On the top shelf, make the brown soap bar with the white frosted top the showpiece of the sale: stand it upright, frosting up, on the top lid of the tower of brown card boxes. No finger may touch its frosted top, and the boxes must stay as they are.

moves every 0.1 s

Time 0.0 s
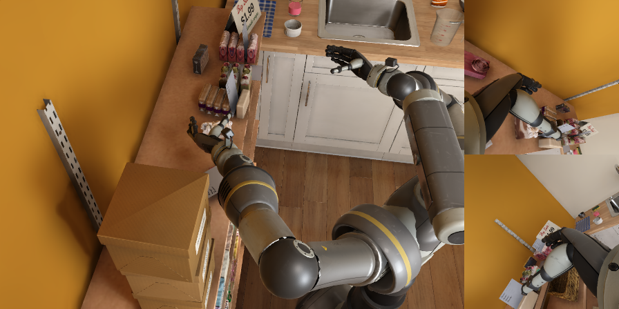C551 R568698498400501503503501600080t513490603i518589604m503590605r489590602l476588586e666749499 L484702445515504599594467487081t513510603i518411604m503411605r489410602l476412586e520669328

hold
L501500501501499497500t500497501i500503501m500504500r500504500l500503501
L502499502503497493500t500496501i500505501m500505500r500505500l500503502
L503498503505494488500t500495501m500505500r500505500
L505498505507492483500t500495500i500505500m500505500r500505500
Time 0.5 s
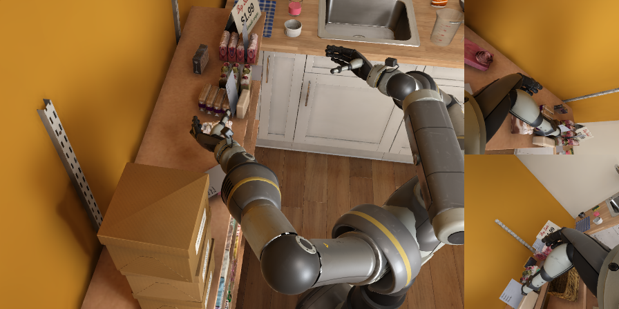C551 R568698497400501503503500600080t513490603i518589604m503590605r489590602l476588586e666749499 L485702446509497600589456491077t513506604i518416605m503416605r490415602l476415587e521668330

L506498506509491480500t500495501i500502500m500501500r500504500l500502501
L507498506510490478500t500481501i500509501m500505500l500503502
L507497506511489477500t500497500i500501500m500501500l500502501
L507497507511488477500t500488500i500507501m500504500l500502501e494501508
L507498508511488477500t500509499i500497499m500499500e490505507
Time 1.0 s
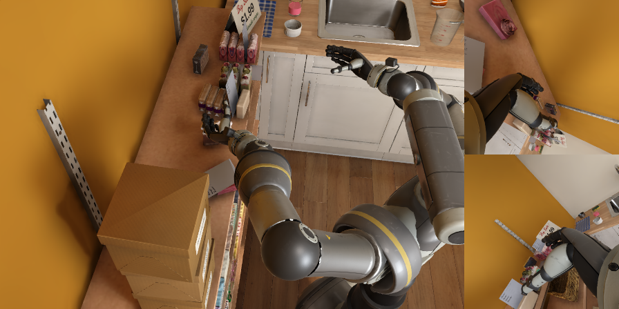C551 R568698498400501503503501600080t513490603i518589604m503590605r489590602l476588586e666749499 L488700449483479596565424495059t513493605i518423606m503420605r490419602l477418589e521665334

L507499508512488478500m500499500
L507498508512488479500t500509499m500499500
L508498509512488479500i500498500e489505513
L508498509513487479500e486508513
L507500508513487479500e491503516
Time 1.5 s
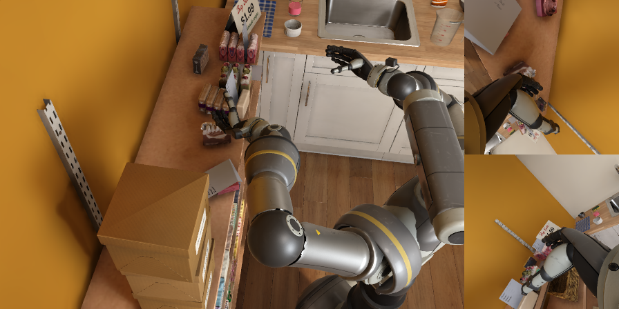C551 R568699498400501503503501600080t513490603i518589604m503590605r489590602l476588586e666749499 L491699453451471582532406486071t513502604i518419605m503419605r490419602l477419589e515668341

L507501508513487480500
L508501509514487480500e495499520
L508502510514487481500e489505520
L506503509514486481500e490505521
L504504508515486481500e495502521
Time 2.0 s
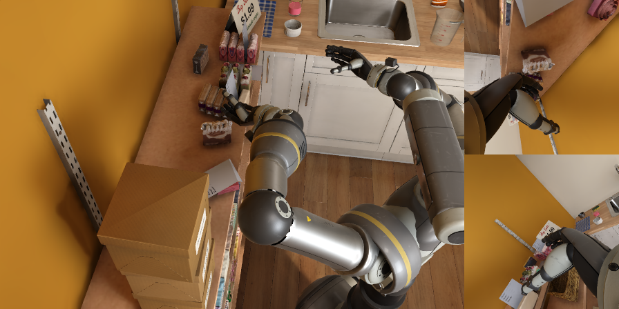C551 R567698498400501503503501600080t513490603i518589604m503590605r489590602l476588586e666749499 L493700457423477559502406466071t513502604i518419605m503419605r490419602l477419589e512668352

L505505508515486481500e492506520
L505506507515485482500e491508520
L503507506515485482500e495505519
L502507506515485483500e497503517
L503506505516485483500e493509517
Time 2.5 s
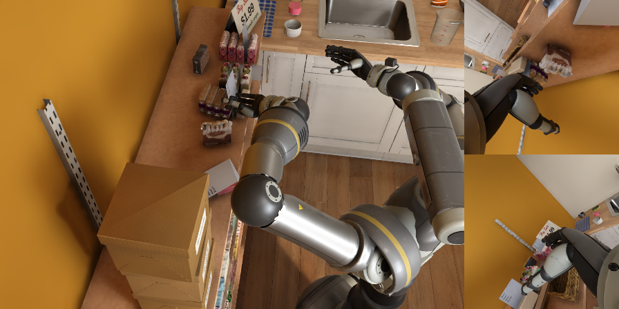C551 R568698498400501503503501600080t513490603i518589604m503590605r489590602l476588586e666749499 L495704460405493530486422439071t513502604i518419605m503419605r490419602l477419589e509671362

L503507505516485484500e491511516
L501507504516484484500e494508515
L500507504517484484500
L500507504517484485500
L500507503517484485500
